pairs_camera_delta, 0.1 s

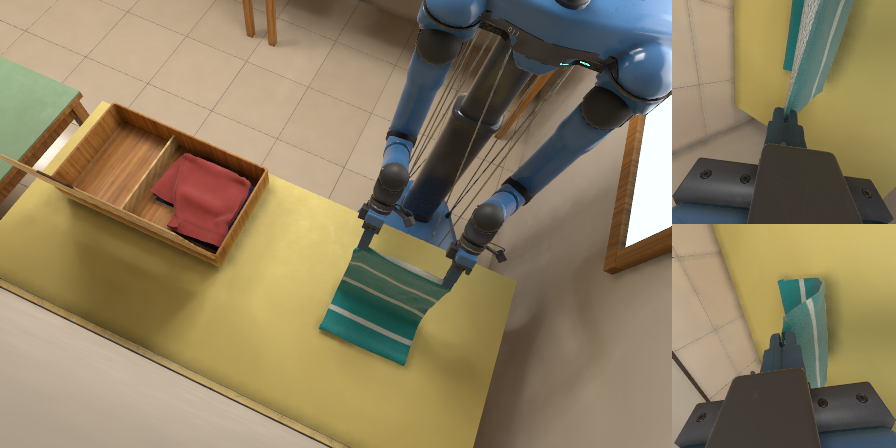R 79 57 1196, -31 80 51, 27 -44 86, 5. L 312 163 1175, -31 80 51, 27 -43 86, 3. Base. Camera 1403, 9 -38 -92

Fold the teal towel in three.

R: position x=+7 y=-11 z=+28 rotation rx=+1.2 ry=+0.4 rz=+0.0 grip=-5 | L: position x=+7 y=-10 z=+28 rotation rx=+1.1 ry=+0.6 rz=-0.2 grip=-3 | base forward=+0 left=+0 turn_left=+0.0
